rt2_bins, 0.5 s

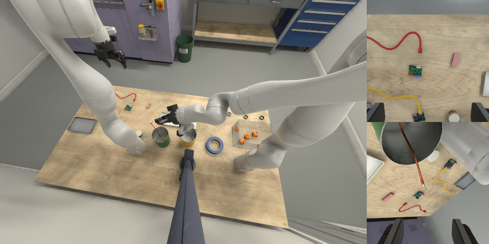R 173 160 1052, 13 74 -66, -69 55 47, 52. L 415 461 1137, 0 0 -100, 0 -100 0, 85. Camera -99 9 1605, 44 7 -90, 15 -99 0

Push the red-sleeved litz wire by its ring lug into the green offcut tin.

0 128 126 133 128 128 128 101 128 128 128 128 128 128 0
